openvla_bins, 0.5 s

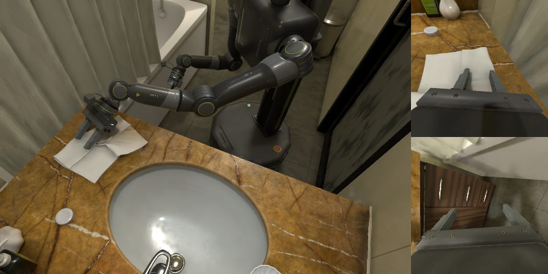R -209 -207 1314, -48 88 5, -9 -10 99, 110. L -403 12 841, -60 80 8, -72 -58 38, 46. Camera 1527, 4 -58 -81

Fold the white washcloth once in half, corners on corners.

128 128 128 128 128 128 255 121 110 112 130 125 124 84
